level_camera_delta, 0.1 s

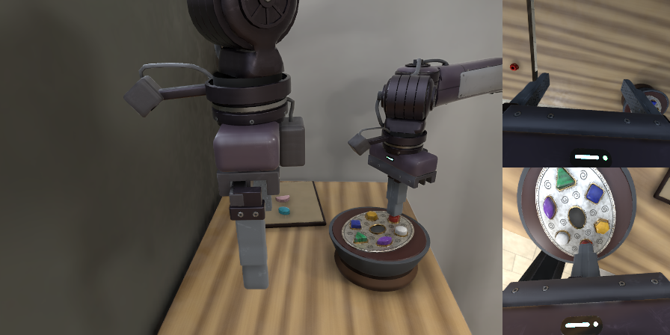R 242 354 540, 0 100 0, -38 0 92, 0. L -6 202 281, 0 100 0, 8 0 100, 110. Base. Camera 461, -3 42 91, 100 7 0

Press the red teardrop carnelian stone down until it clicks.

R500502500 L500500500 B500500500
